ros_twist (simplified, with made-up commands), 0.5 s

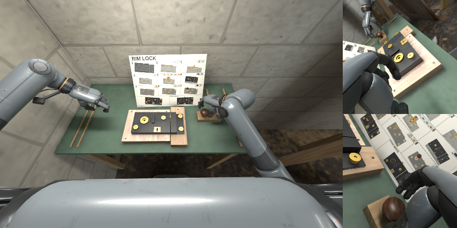R 482 -196 930, 3 1 -100, 86 51 3, 58, tips 17 10 124, 27 84 125, 6 84 124, -13 40 67. L 436 333 1010, 0 1 -100, 1 100 1, 27, tips 17 -16 108, 27 -76 109, 6 -43 75, -13 -40 66. Base. Camera 120 -1 1454, 55 -1 -84, -1 -100 0

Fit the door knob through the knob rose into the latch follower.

right_twist: {linear: {x: 0.000, y: 0.001, z: -0.023}, angular: {x: 0.00, y: 0.00, z: 0.00}}
right_gripper: {position: 0.056}
right_thumb: {thumb_x: 0.000, thumb_y: 0.004, thumb_z: 0.000}
right_index: {index_x: 0.000, index_y: -0.003, index_z: 0.000}
right_middle: {middle_x: 0.000, middle_y: -0.004, middle_z: 0.000}
right_ring: {ring_x: 0.000, ring_y: 0.000, ring_z: 0.000}
left_twist: {linear: {x: 0.000, y: 0.000, z: 0.000}, angular: {x: 0.00, y: 0.00, z: 0.00}}
left_gripper: {position: 0.027}
left_thumb: {thumb_x: 0.000, thumb_y: 0.000, thumb_z: 0.000}
left_index: {index_x: 0.000, index_y: 0.000, index_z: 0.000}
left_middle: {middle_x: 0.000, middle_y: 0.000, middle_z: 0.000}
left_ring: {ring_x: 0.000, ring_y: 0.000, ring_z: 0.000}
cmd_vel: {linear: {x: 0.000, y: 0.000}, angular: {z: 0.000}}
